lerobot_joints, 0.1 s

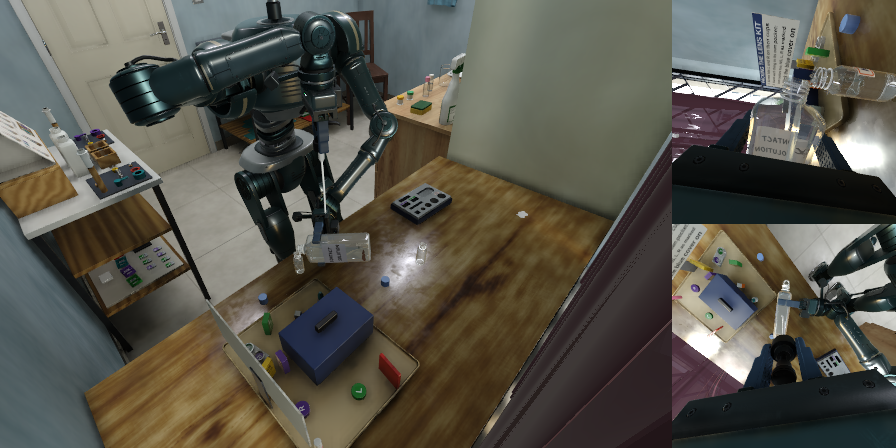R joints 113 53 -90 116 -69 101 -173, 377 -209 406, -1 -1 -100, -84 54 0, 31. L joints 49 -8 -124 70 -63 -56 -143, 364 -237 95, 59 -81 1, 7 5 -100, 75. Torso joints 453. Base. Camera 854 -678 744, -53 55 -65, 75 66 -5
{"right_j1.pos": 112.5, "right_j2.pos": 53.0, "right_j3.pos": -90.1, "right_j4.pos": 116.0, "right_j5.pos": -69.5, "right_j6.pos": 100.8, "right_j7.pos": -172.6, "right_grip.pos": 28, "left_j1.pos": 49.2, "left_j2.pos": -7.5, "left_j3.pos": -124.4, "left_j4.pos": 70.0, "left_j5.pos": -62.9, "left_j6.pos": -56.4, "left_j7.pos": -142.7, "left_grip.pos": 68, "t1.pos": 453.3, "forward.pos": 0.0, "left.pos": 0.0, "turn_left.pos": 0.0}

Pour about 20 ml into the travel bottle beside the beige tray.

{"right_j1.pos": 112.5, "right_j2.pos": 53.0, "right_j3.pos": -90.0, "right_j4.pos": 116.1, "right_j5.pos": -69.5, "right_j6.pos": 100.8, "right_j7.pos": -172.5, "right_grip.pos": 23, "left_j1.pos": 48.8, "left_j2.pos": -7.5, "left_j3.pos": -124.1, "left_j4.pos": 69.5, "left_j5.pos": -63.5, "left_j6.pos": -56.1, "left_j7.pos": -140.2, "left_grip.pos": 64, "t1.pos": 453.4, "forward.pos": 0.0, "left.pos": 0.0, "turn_left.pos": 0.0}
